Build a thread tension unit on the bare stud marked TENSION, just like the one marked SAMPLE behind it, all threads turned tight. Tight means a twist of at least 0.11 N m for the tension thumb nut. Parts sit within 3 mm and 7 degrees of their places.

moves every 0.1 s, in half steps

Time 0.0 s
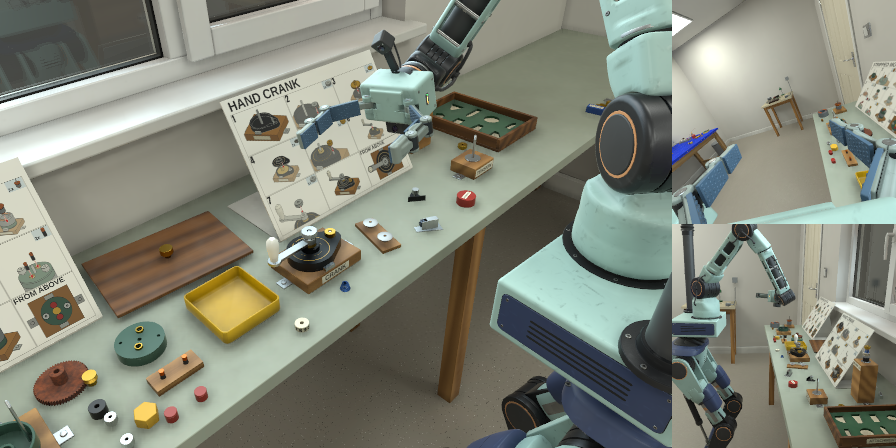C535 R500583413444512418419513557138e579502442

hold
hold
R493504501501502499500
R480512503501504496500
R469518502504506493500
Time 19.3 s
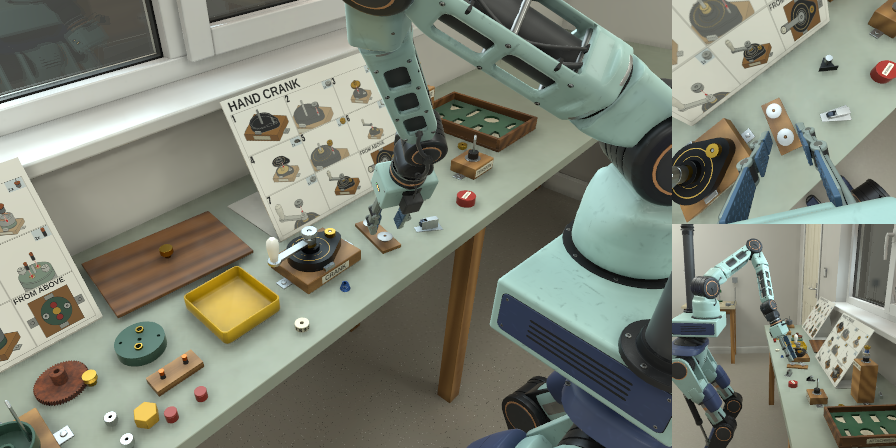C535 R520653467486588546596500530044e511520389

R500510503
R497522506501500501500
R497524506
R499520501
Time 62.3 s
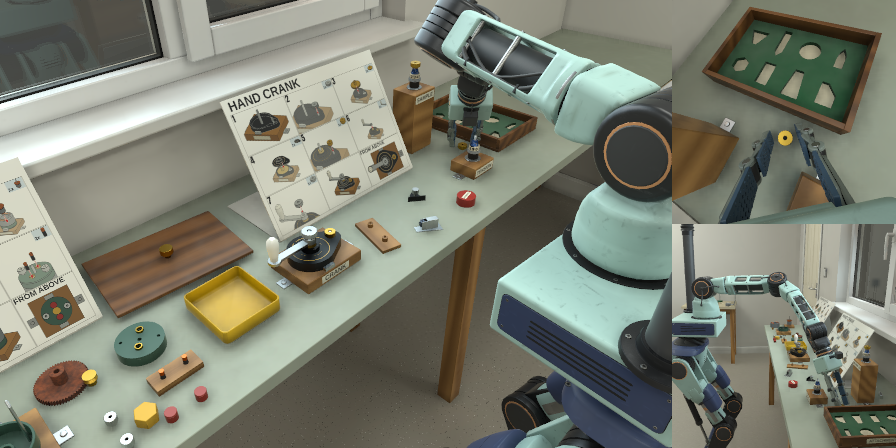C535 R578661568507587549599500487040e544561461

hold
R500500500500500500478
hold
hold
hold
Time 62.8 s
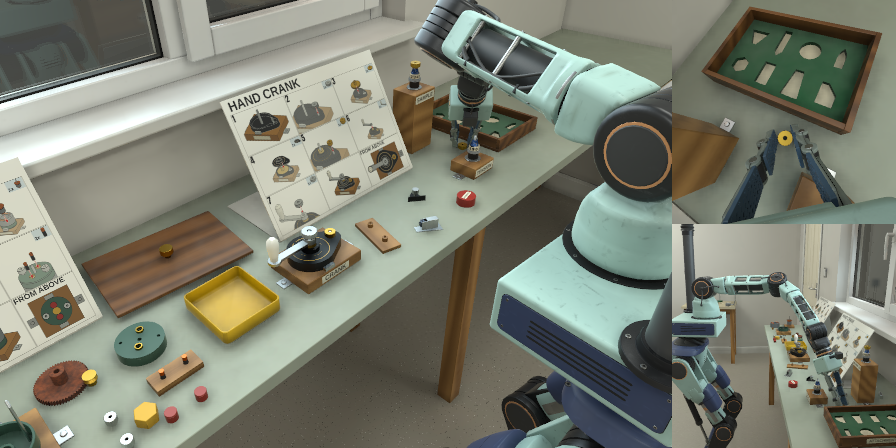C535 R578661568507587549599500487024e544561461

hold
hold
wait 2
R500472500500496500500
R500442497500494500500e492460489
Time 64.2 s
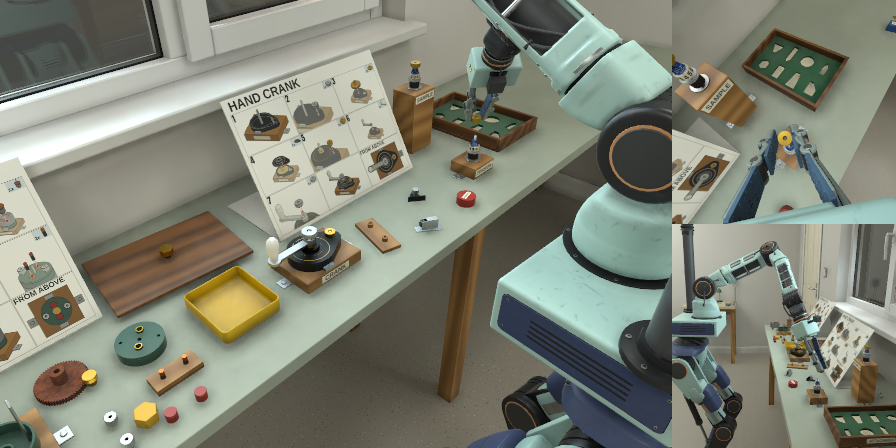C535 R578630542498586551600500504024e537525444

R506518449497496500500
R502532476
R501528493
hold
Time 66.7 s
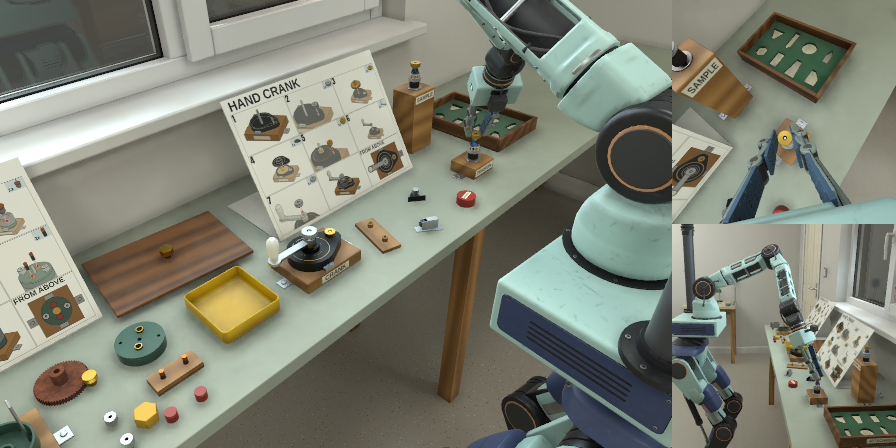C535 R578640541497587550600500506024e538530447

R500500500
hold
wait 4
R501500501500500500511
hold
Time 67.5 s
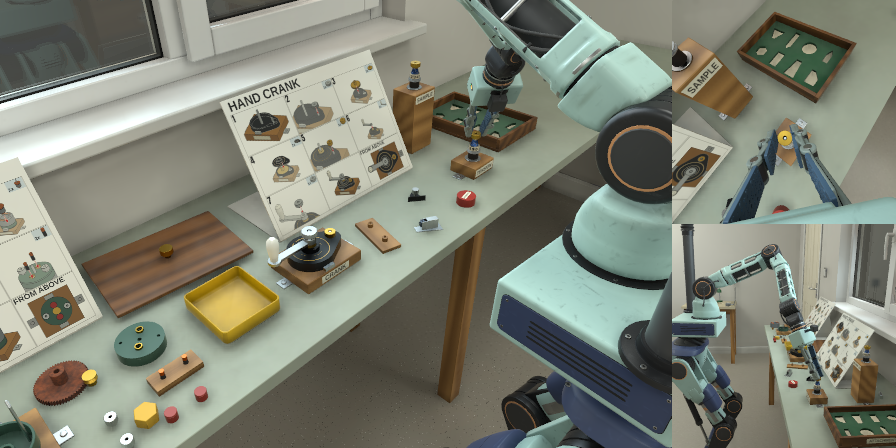C535 R578640541497587550600500506026e538530447

R500500500
hold
R499500501494500500500
R499502504482500498500
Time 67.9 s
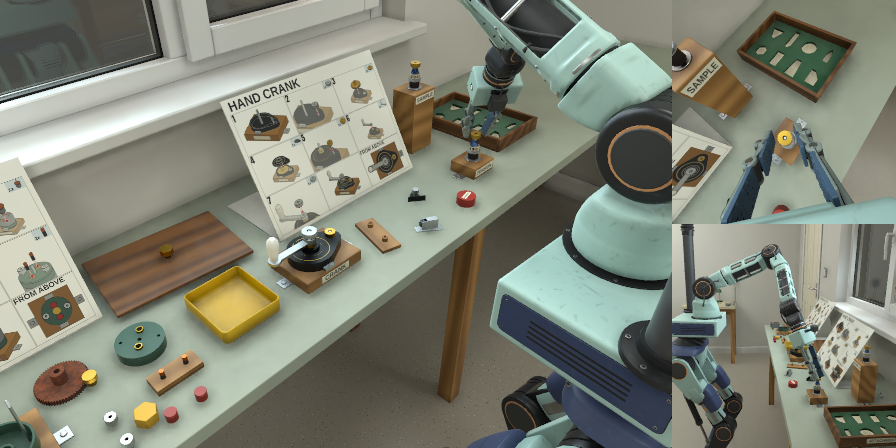C535 R578640541497587549600500506035e538530448

R500504503470500498500
R501504501466500497500
R501502501466500497500
R501504501466500500500
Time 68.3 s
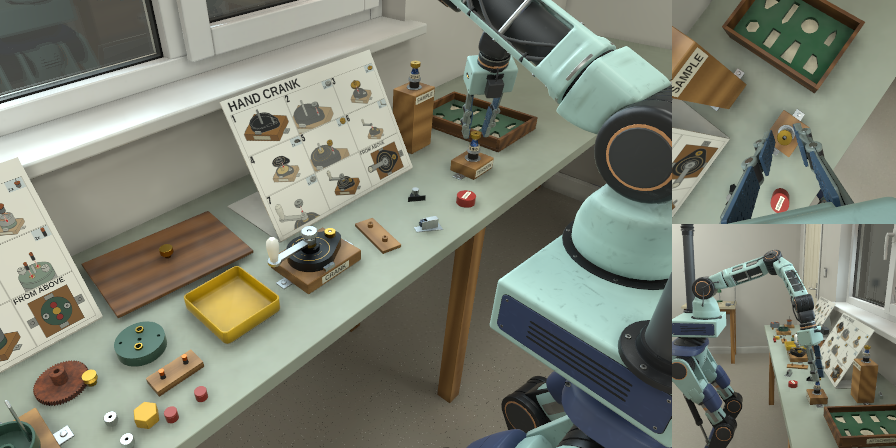C535 R578640542499596526600500506035e541537453

R501504501466502500500
R501504501465502498500
R500502500472500497500
R501502499484500498500
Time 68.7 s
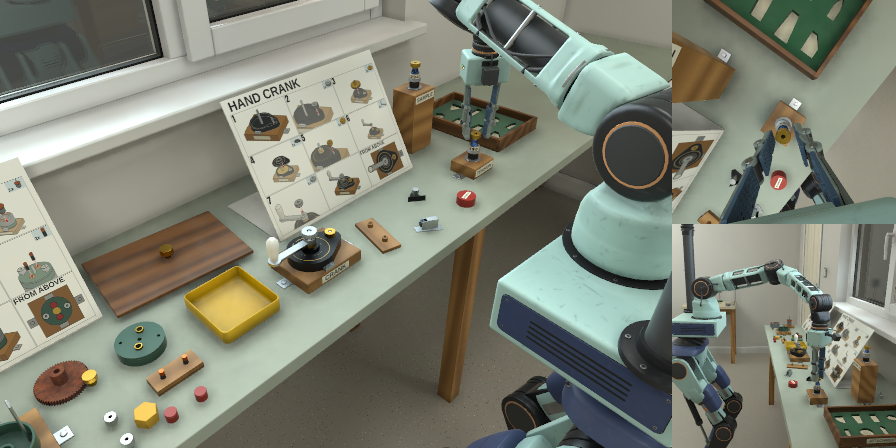C535 R579641542501600502600499506035e549548461

hold
hold
hold
hold
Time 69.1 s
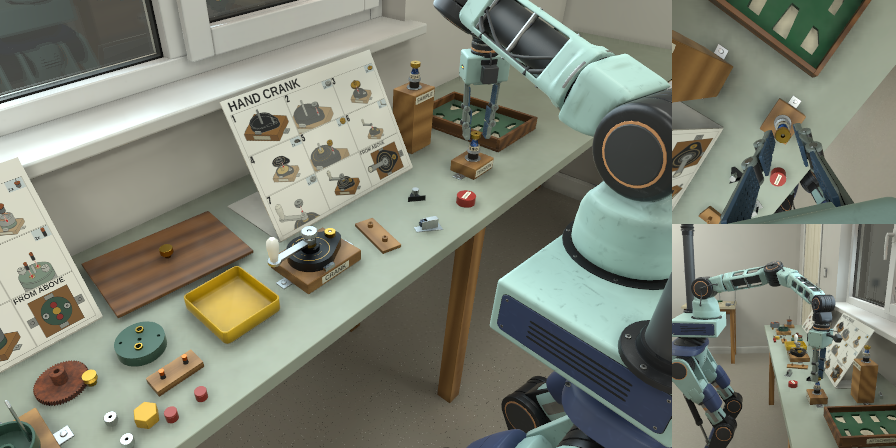C535 R579641542501600500600499506035e550548462

R499498501501490501497
R497498503500474500500
R499500501500442500500
R500502500499410501500
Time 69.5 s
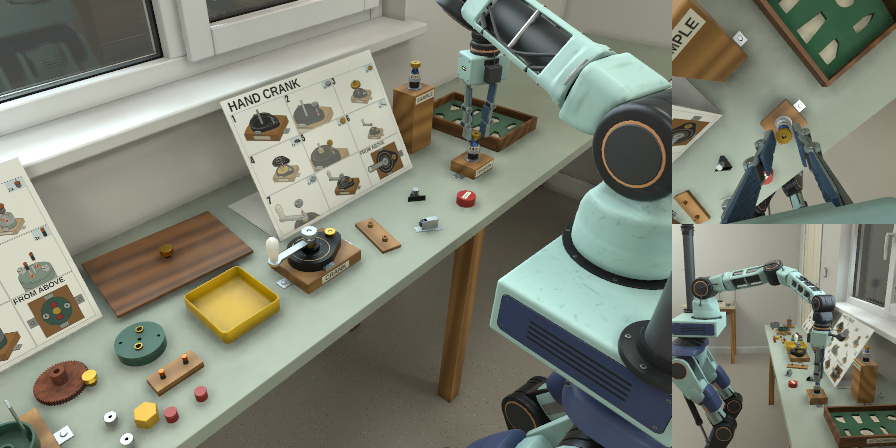C535 R578641542500600500593500537032e551547462

R501500499499396501500e508488500
R500500500500392500500
R499500501499392499500
R500500500497392500500
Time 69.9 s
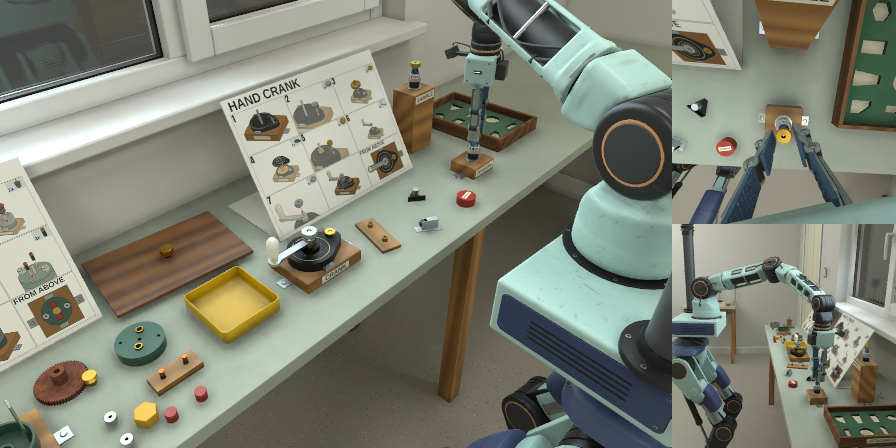C535 R578641542501600500537500593032e553544462

R500500500499394501500
R500500500499392501500e511488500
R500498500499394499500
R500502500497394500500
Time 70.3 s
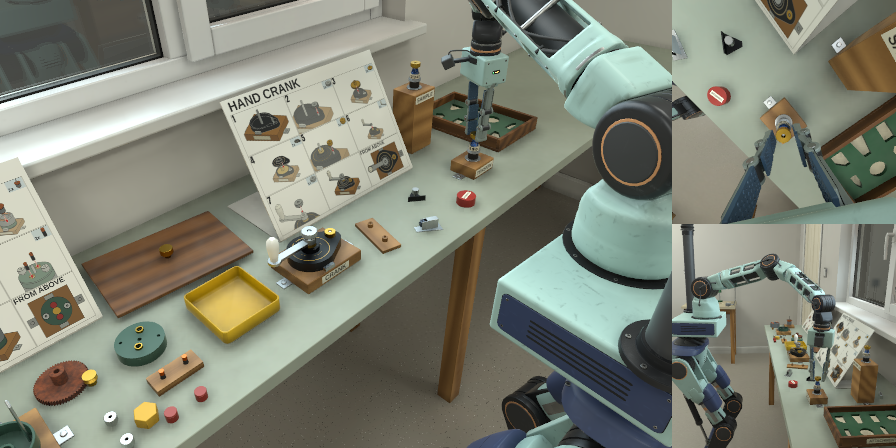C535 R578641542501600500457500590032e556541462

R500500500499396501500
R500500500499394501500
R500500500499392501500
R500500500499392501500e514490500
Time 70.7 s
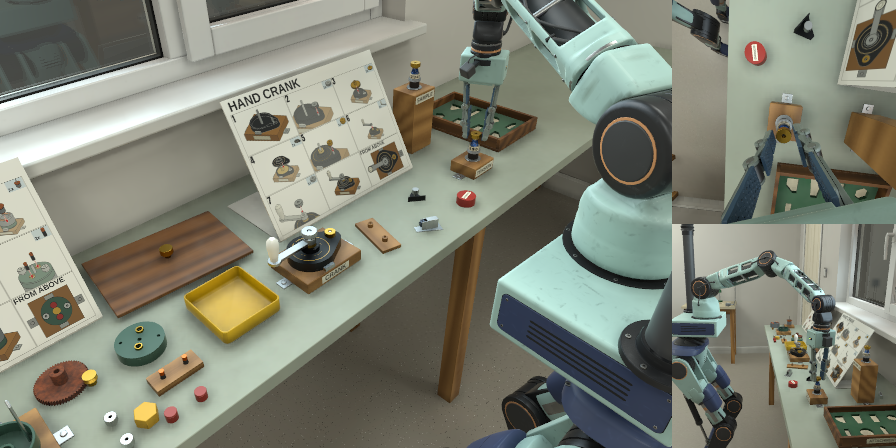C535 R578641542500600500405500530032e561538463

R500498500500394500500
R499500499499394499500
R503500500499396499500
R501500501499392501500
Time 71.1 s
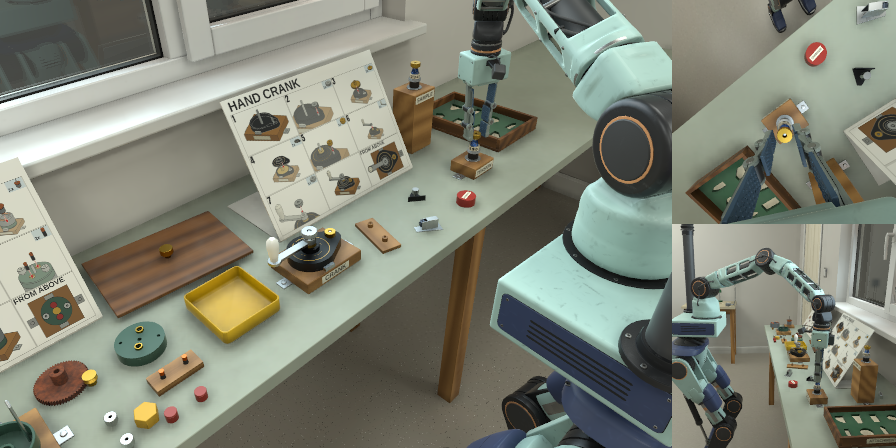C535 R578641542500600500412501453032e565535463

R499500499499392501500
R500502500497392500500
R500500500499394499500e517496503
R500500500499394501500
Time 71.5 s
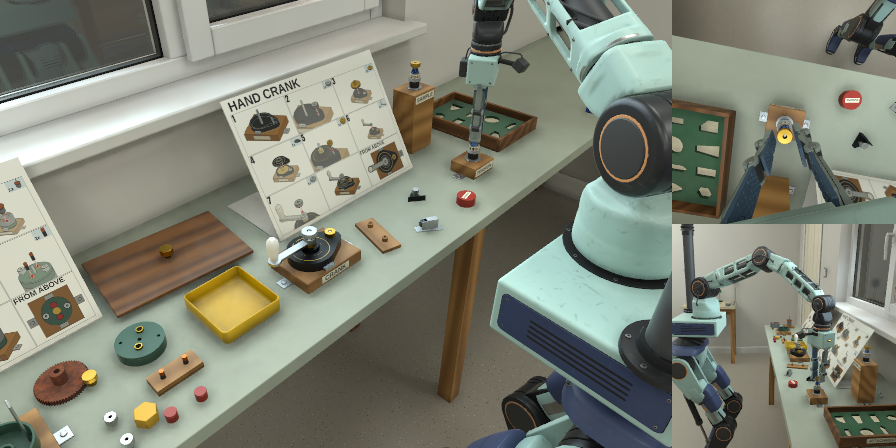C535 R578641542501600500475500403032e570533463

R499500499499394501500
R500500500499394501500
R499500501499392501500
R501500501500392500500
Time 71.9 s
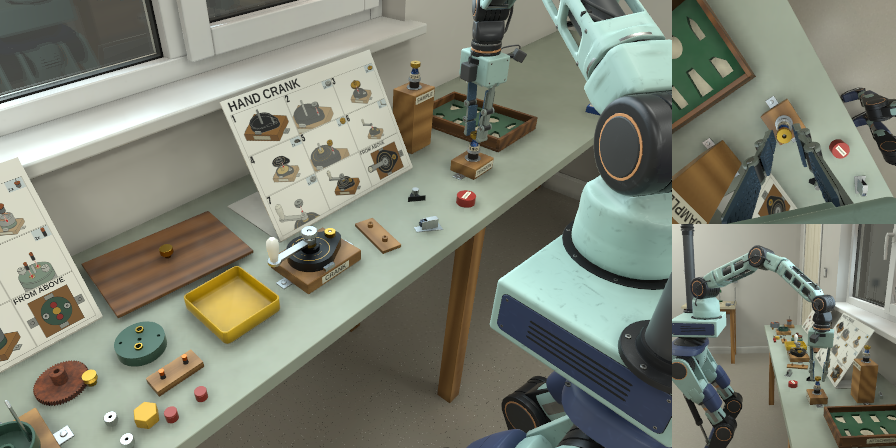C535 R578641542500600500553500415032e576532464

R500500500500394500500e517496500
R499500499499400501500
R499500499499438501500
R501500501500478500500
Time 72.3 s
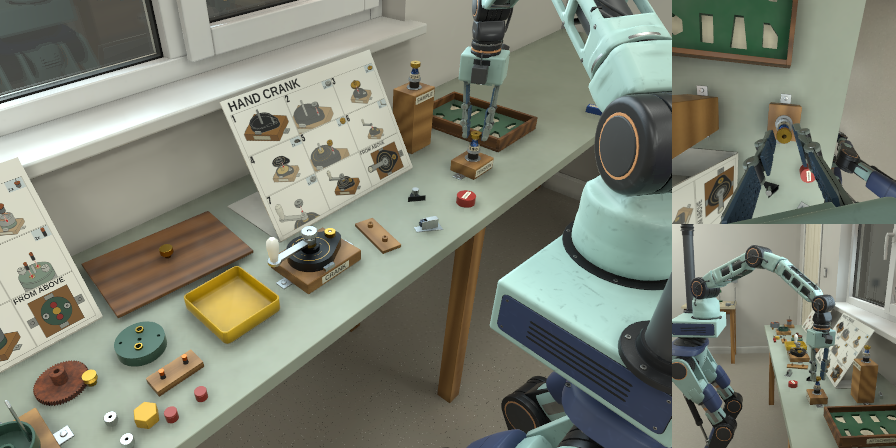C535 R578641542500600500591500458032e580531464

hold
hold
R499500499500512500489
R499500499500526500500
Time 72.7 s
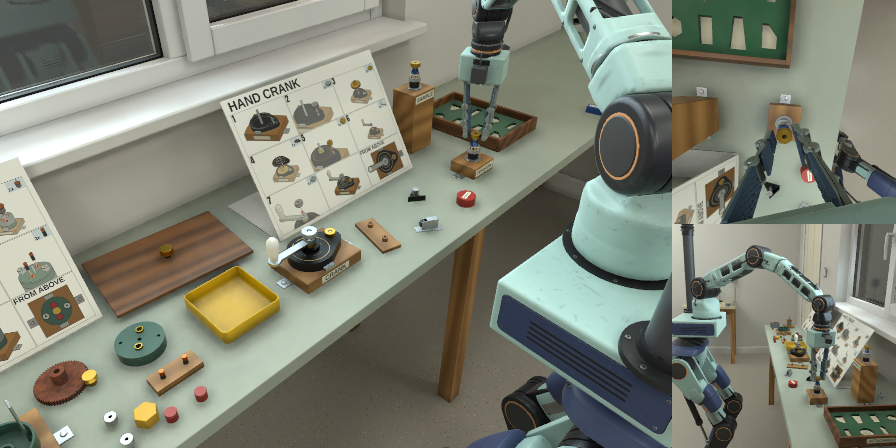C535 R578641542500600500588500453026e580531464

R500500500500558500500
R500500500501588499500
R500500500501602499500
R500500500503604500500
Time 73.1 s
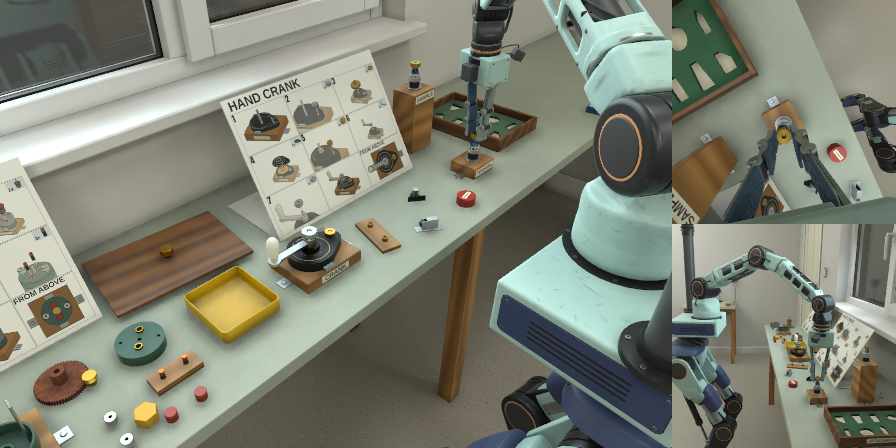C535 R578641542500600500542500409024e576532463

R500500500501606499500
R500500500501606499500e469508500
R501500501501604499500
R501500501501598499500
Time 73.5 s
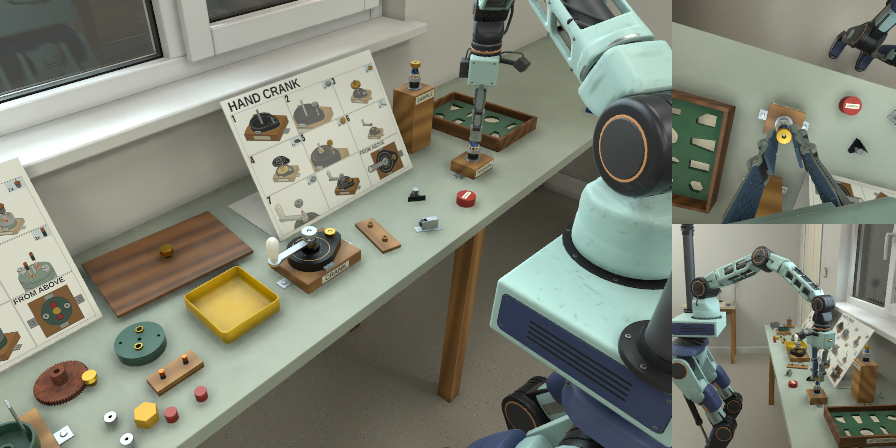C535 R578641542500600500464500407024e570533463

R501500501501576499500
R501500501501548499500
R501500501501536499500
R501498501501534499500
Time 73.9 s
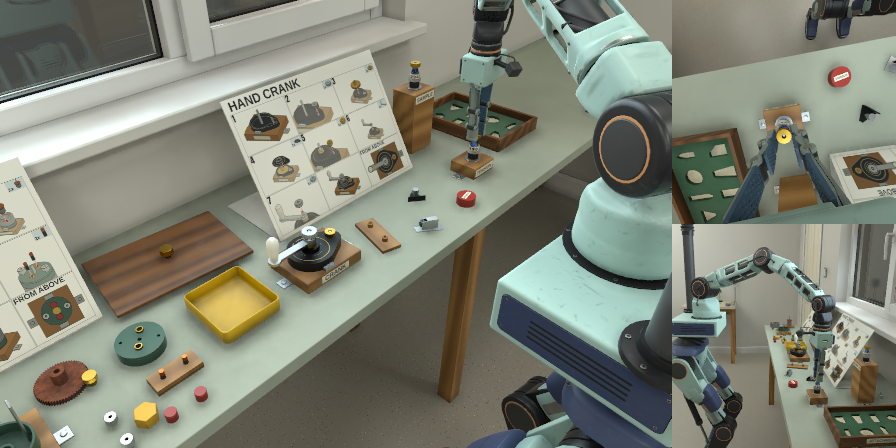C535 R578641542500600499432500427024e568534463

R501498501501534499500
R501498501501540499500
R501498501501564499500
R501498501501590499500e476512498
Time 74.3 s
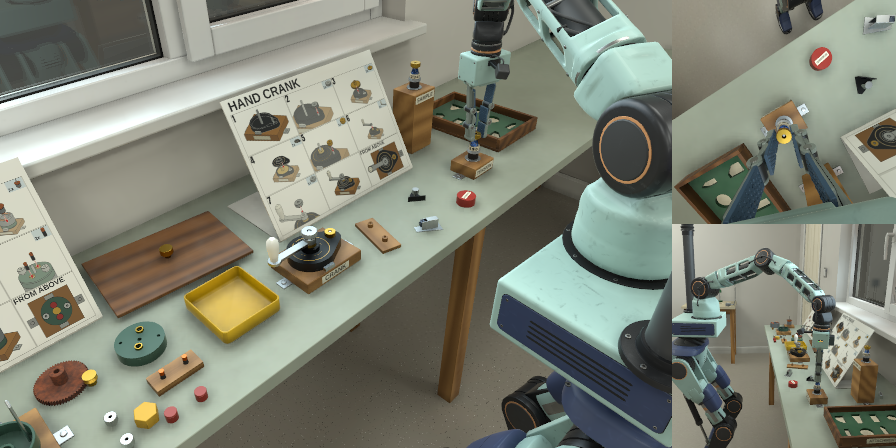C535 R578641542500600499408499461024e566535463

R501498501503602497500
R501498501503600497500
R501498501501574499500
R501498501501548499500
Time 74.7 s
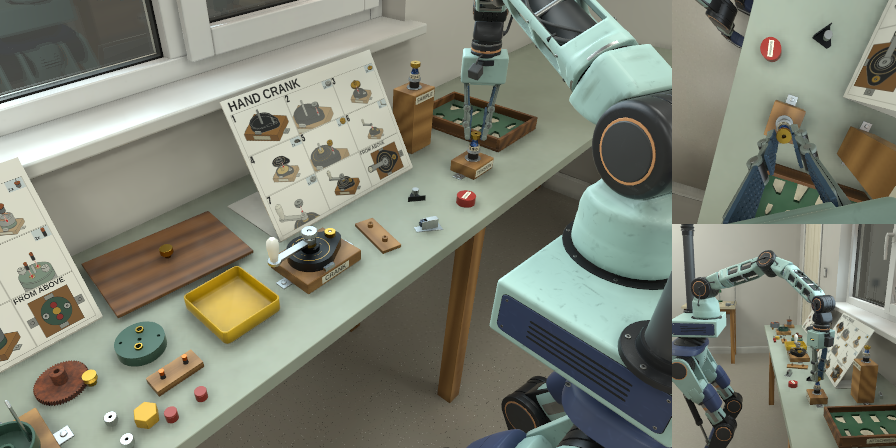C535 R578641542500600499403500524024e562538463

R501498501501538499500
R501498501501536499500
R501498501501534499500
R501498501501538499500
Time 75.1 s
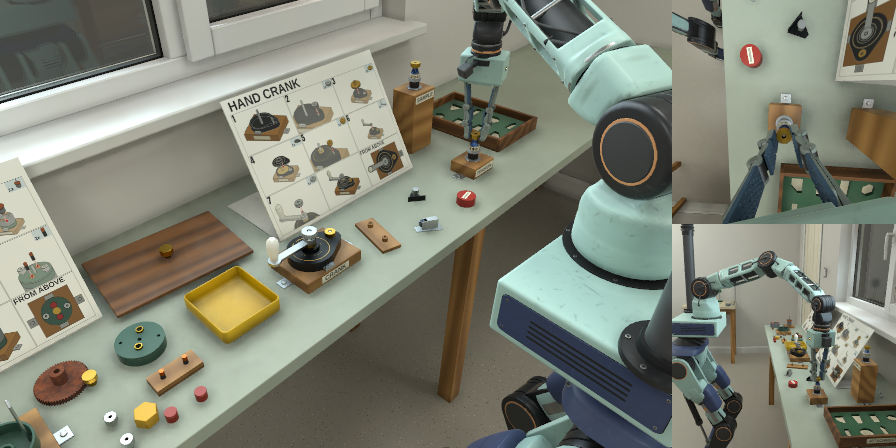C535 R578641542500600500413500550024e560538463

R501498501501564499500
R501498501501590499500e479516498
R501498501501602499500
R501498501501604499500
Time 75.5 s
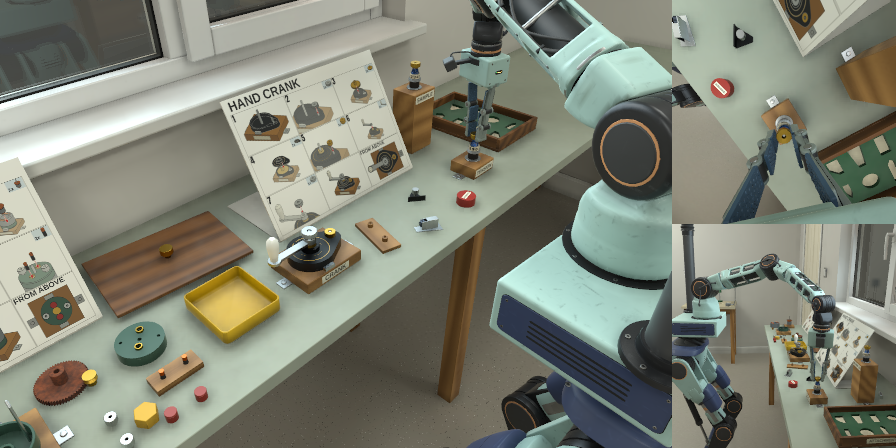C535 R578641542500600499463500593024e557541463

R501498501501604499500
R501498501503606497500
R501498501503606497500
R501496501501604499500e483516497
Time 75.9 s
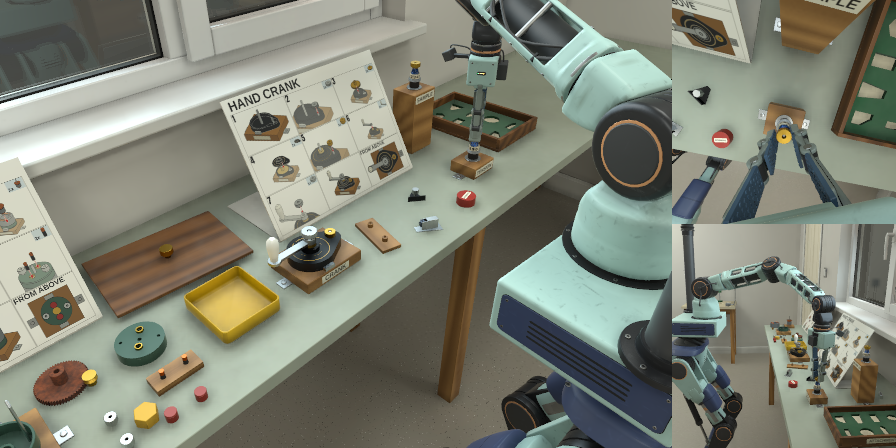C535 R578641542500600499541501591024e554544462

R501496501503604500500
R501496501503596497500
R501496501501560499500
R501496501501522499500
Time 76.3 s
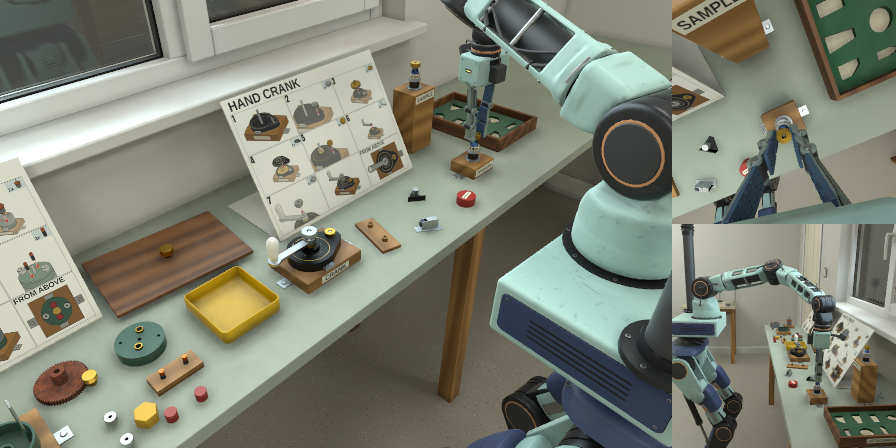C535 R578641542500600499583501555024e552547462

hold
hold
R501496501501490499510
R501496501501474499508
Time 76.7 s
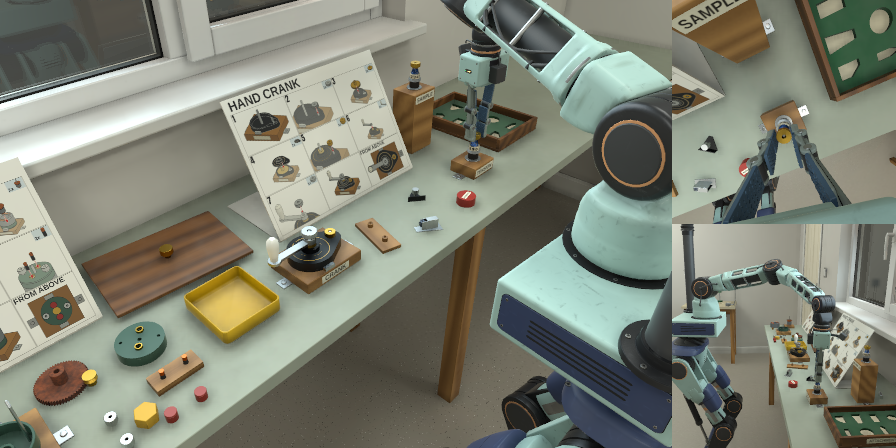C535 R578641542500600500581500559026e552546462

R501496501500442500500
R499498499499410501500e508490500
R499502499497396500500
R500502500499396499500
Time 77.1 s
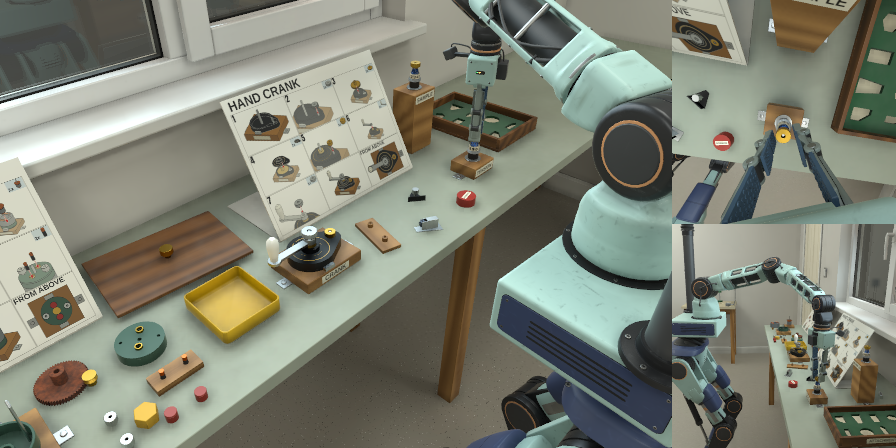C535 R578641542501600500528500596032e554544462

R500500500499396501500
R500500497499394501500
R500500500500394500500e510488502
R499502499497396500500
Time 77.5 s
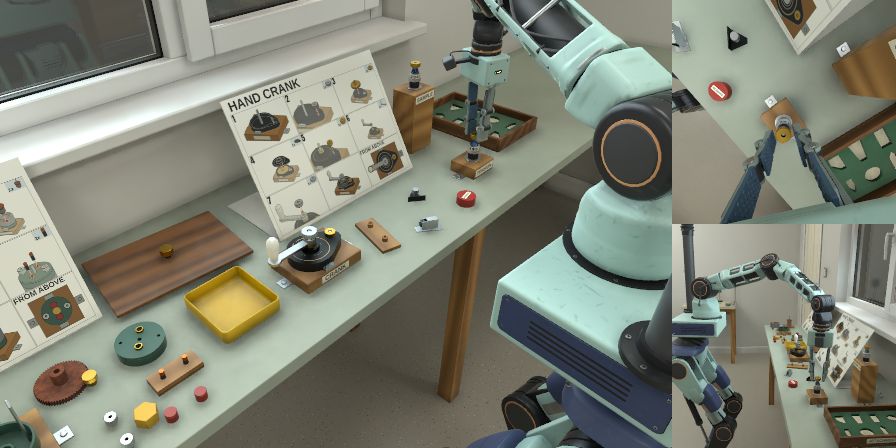C535 R578641542500600500451500587032e557541462

R500502500497394500500
R501498501499394501500
R500498500499394501500
R500500500500396500500
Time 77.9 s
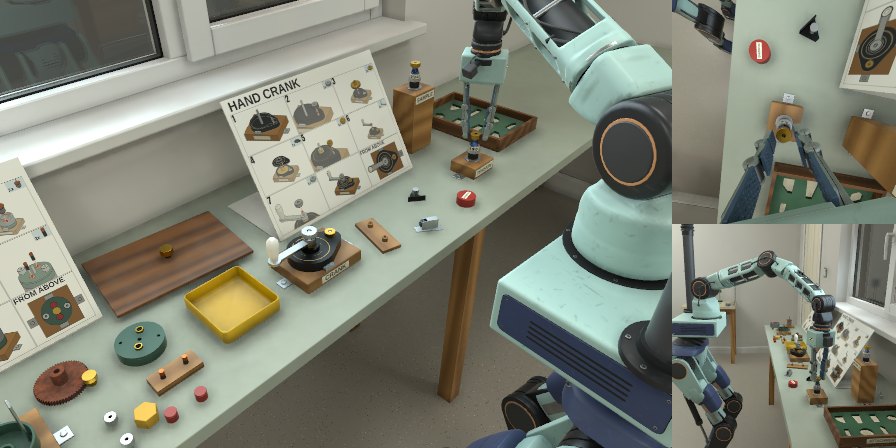C535 R578641542500600500403500524032e561538463

R500500500500394500500e514490503
R500500497497398500500
R500500500497396500500
R500500500499394501500
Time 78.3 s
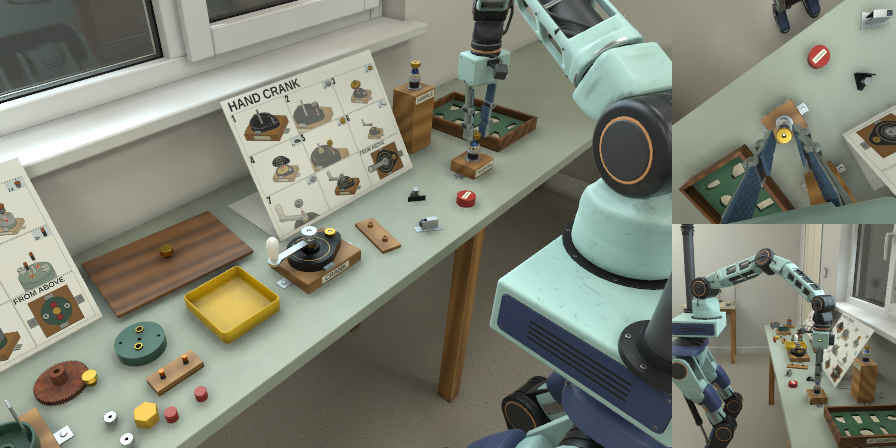C535 R578641542500600500414500448032e565536463

R500500500500396500500
R500502500500394500500
R500500500499396501500e518494502
R500500500497394500500
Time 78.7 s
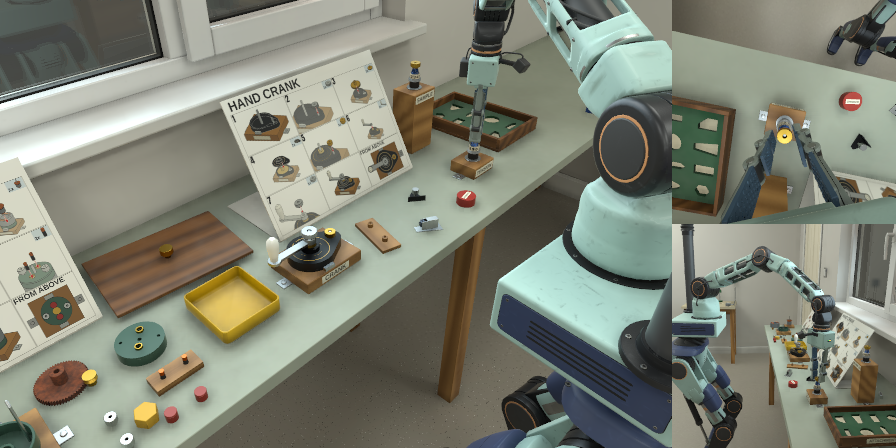C535 R578641542500600500478500402032e570533463

R499500499499394499500
R500500500499398501500
R500500500499396501500
R501500501500396500500
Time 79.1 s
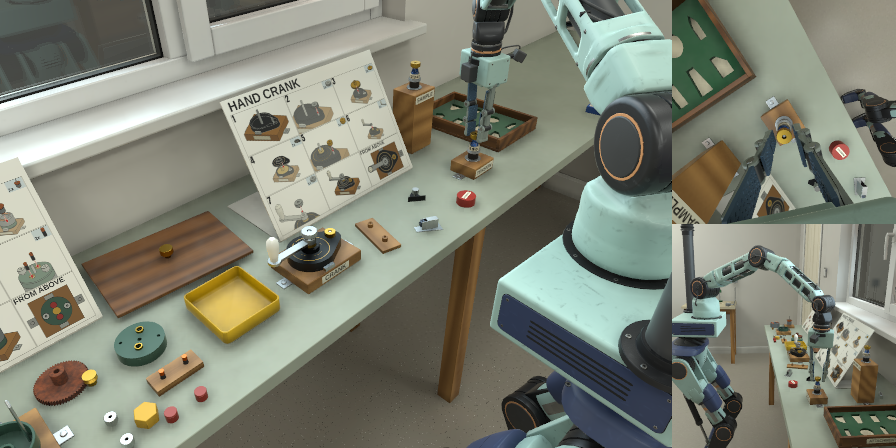C535 R578641542500600500554500416032e575532464

R500500500500394500500
R500500500499404501500
R500502500499440501500
hold
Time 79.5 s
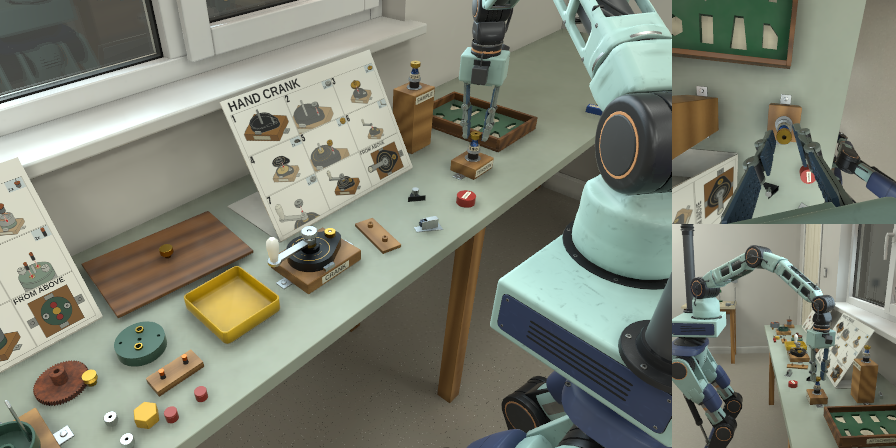C535 R578641542500600500591500458032e580531464

R499500499500496500500
hold
hold
R500500500500512500489e489502500
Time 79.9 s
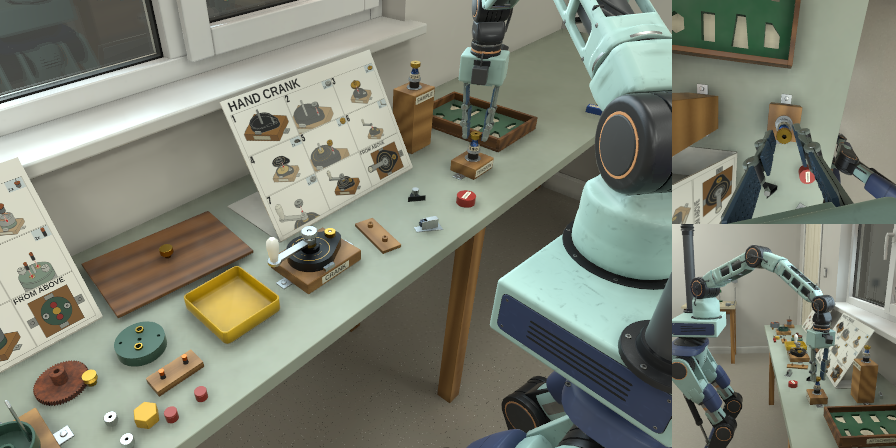C535 R578641542500600500591500458032e580531464

R500500500500526500500
R500500500500558500500
R500500500501588499500
R500500500501602499500
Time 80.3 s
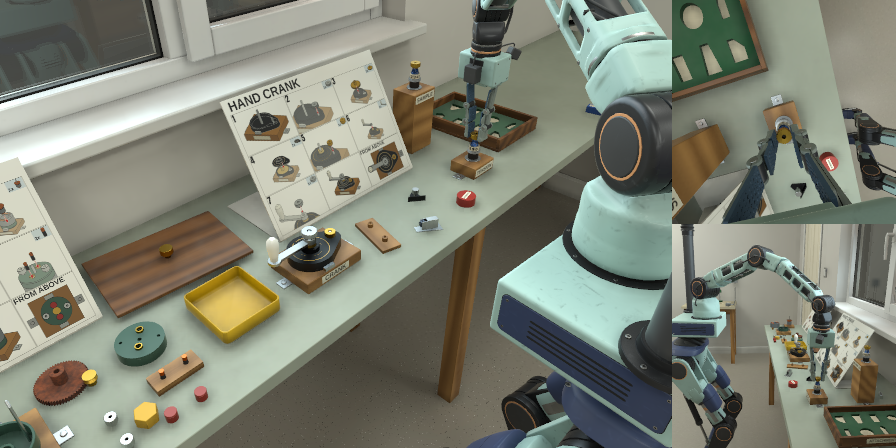C535 R578641542500600500559500419024e577532464

R500500500501604499500
R500500500500606500500
R500500500501606499500
R500500500501604499500e470508498
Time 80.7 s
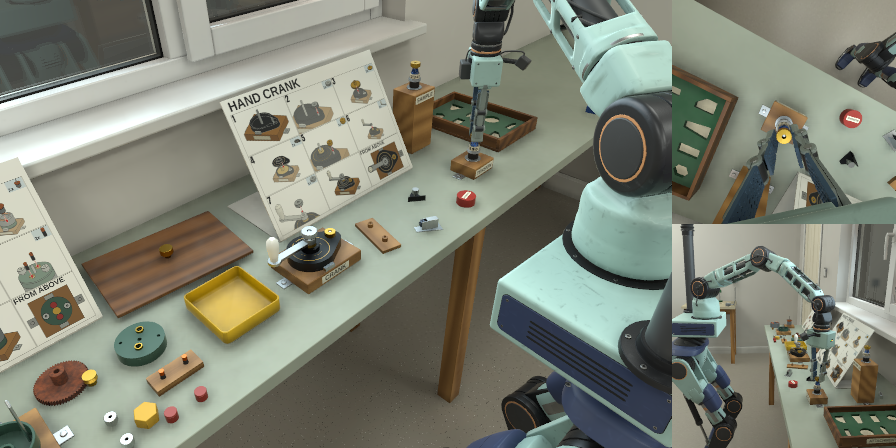C535 R578641542500600500483500401024e572533463

R500500500501604499500
R500498500501606499500
R501498501501598499500
R501498501501576499500
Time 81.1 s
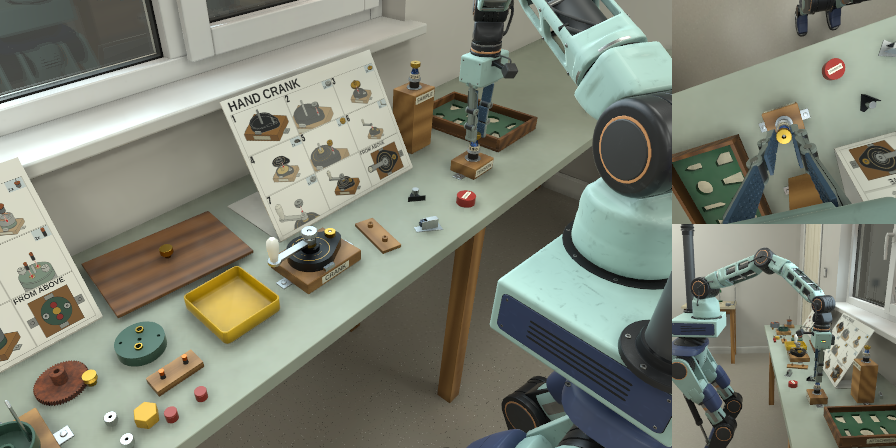C535 R578641542500600499420500440024e567535463

R501498501501548499500
R501498501501538499500
R501498501501534499500
R501498501501534499500
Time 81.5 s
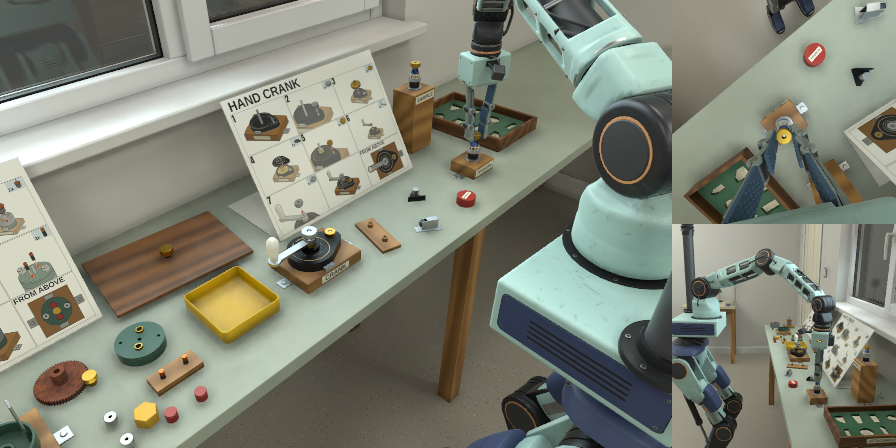C535 R578641542500600499406500465024e565536463

R501498501501538499500
R501498501503564500500e480508497
R501498501503590500500
R501498501501602499500
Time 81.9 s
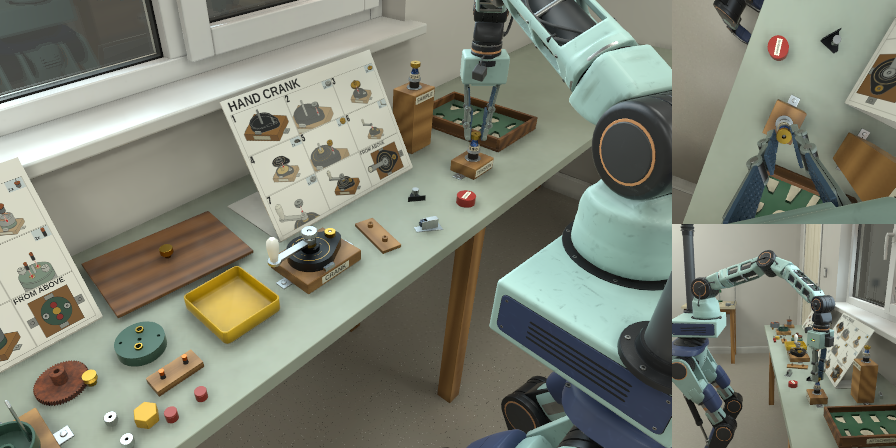C535 R578641542500600500402500519024e562538463

R501498501501604499500
R501498501501606499500
R501496501501606499500
R501496501501604499500
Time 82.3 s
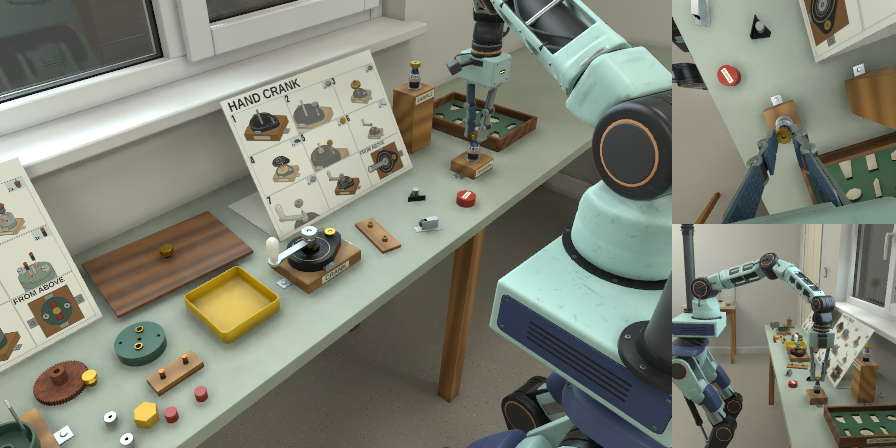C535 R578642542499600500445500584024e558540463

R501496501503606497500
R501496501503604497500e476518498
R501496501501606499500
R501496501501606499500
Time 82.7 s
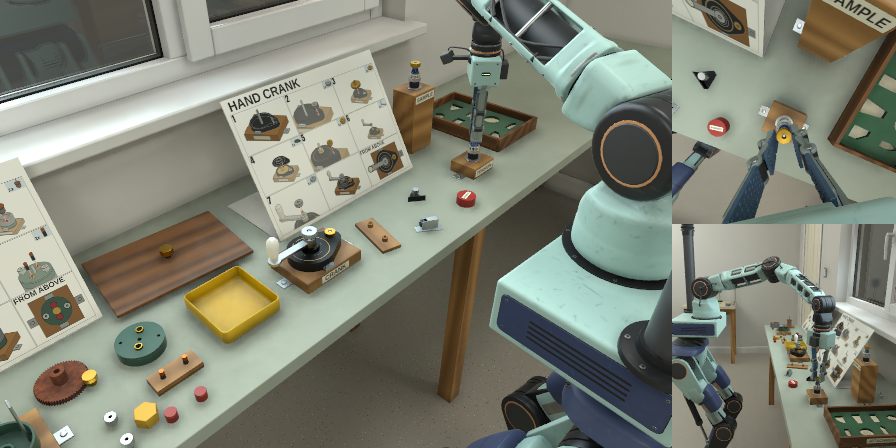C535 R578642542500600499522501597024e555544462

R501496501501604499500
R501496501503604497500
R501496501503598497500
R501496501503560500500
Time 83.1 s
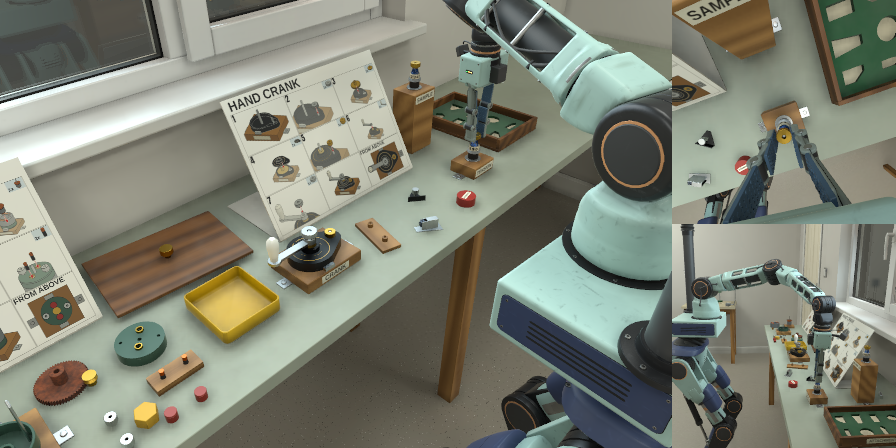C535 R578642542500600499581501558024e553547462

R501496501503522500500
hold
hold
R501496501501490499510e494504500
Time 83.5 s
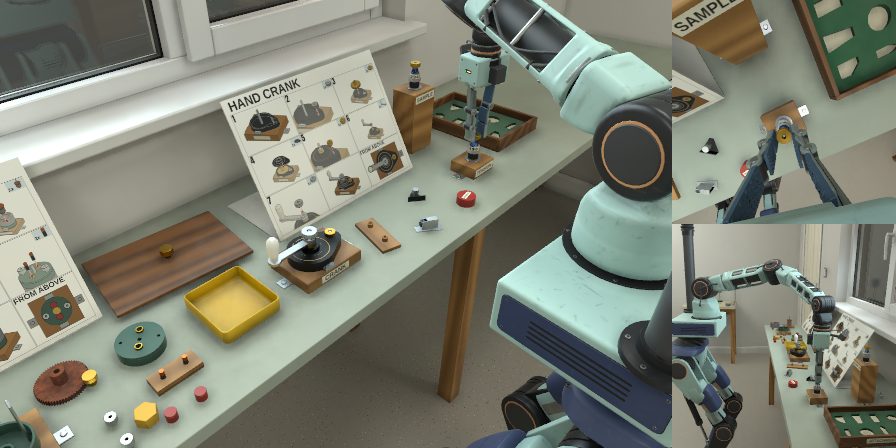C535 R578642542500600500583500555024e552546462

R501496501501474499508
R501496501500440500500
R500502497497410500500
R500502497499398499500
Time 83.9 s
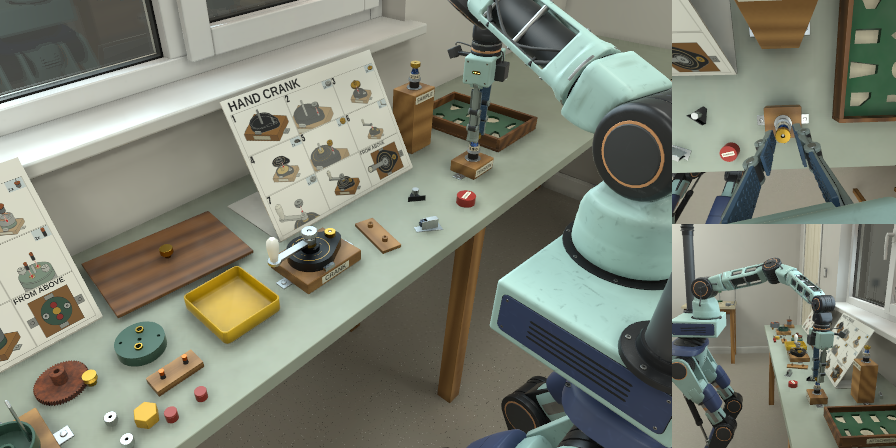C535 R578641542500600500545500589032e553545462

R499500499500396500500
R500500500497396500500e513490502
R501500501497396500500
R500502500497396500500
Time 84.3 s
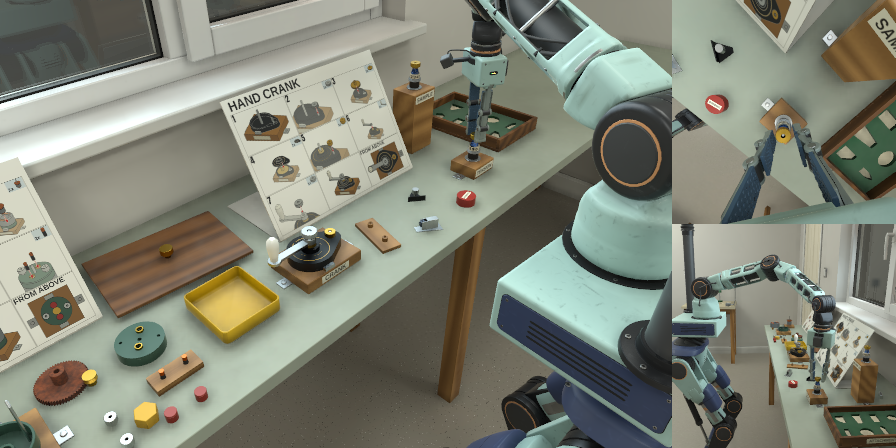C535 R578641542500600500469500595032e556542462

R500500500499396501500e513490502
R499500499499394501500
R500500500500394500500
R501500499500396500500
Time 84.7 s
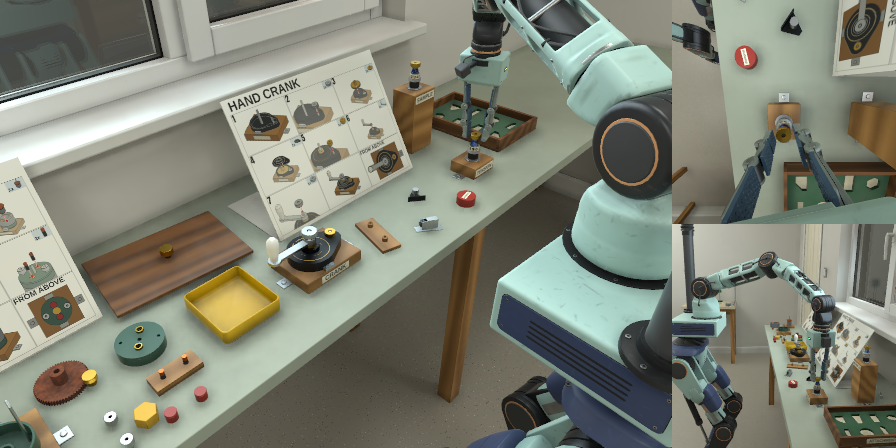C535 R578641542500600501410500544032e559539462

R500500500497396500500
R500500500497396500500
R500500500499396501500
R500500500499394501500e516490499
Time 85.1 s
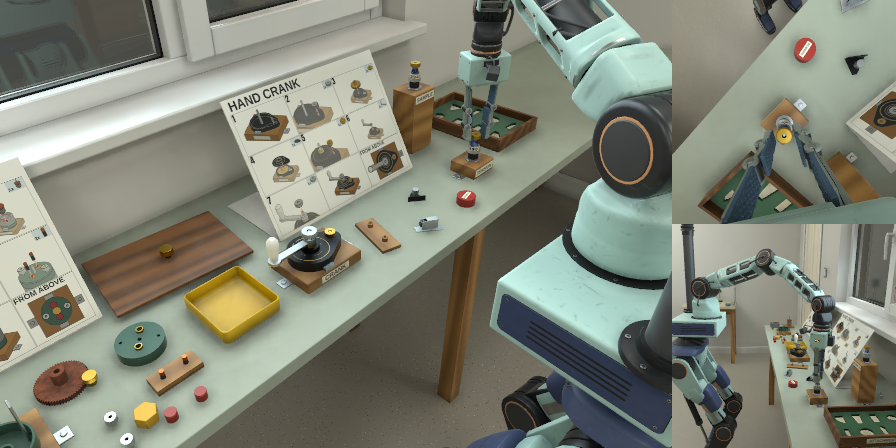C535 R578641542500600500406500466032e564536463

R500500500500394500500
R500500500499394499500
R500500500497396500500
R500500500499398501500
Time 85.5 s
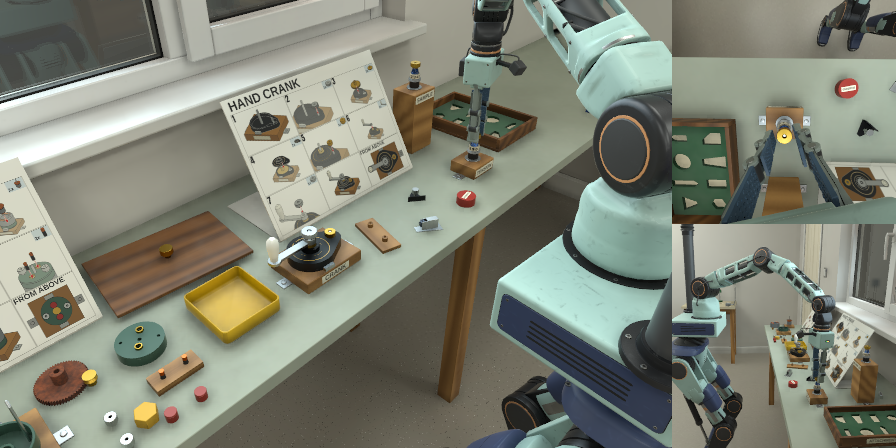C535 R578641542500600500458500409032e568534463

R500500500499394501500
R500498500500394500500
R500500500500396500500e517494500
R500500500497398500500
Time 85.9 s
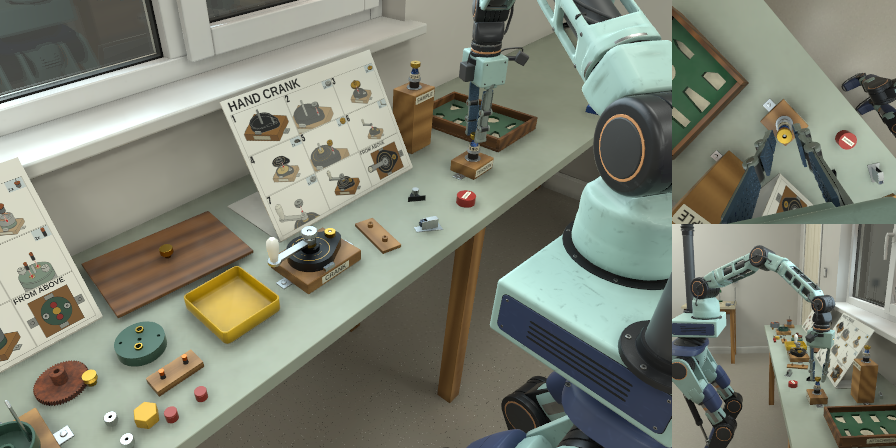C535 R578641542500600500536500407032e573532463

R500502500497396500500
R500500500499394501500
R500500500499400501500
R500500500500438500500
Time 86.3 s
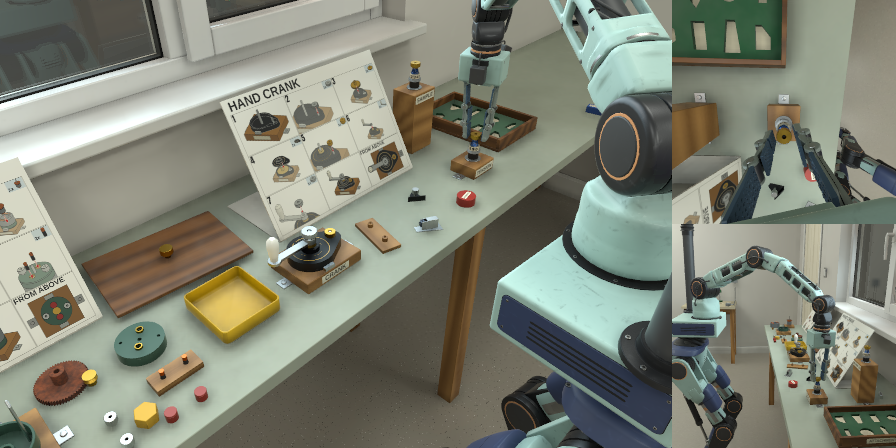C535 R578641542500600500589500455032e579532464

hold
hold
hold
R500500500500510500489
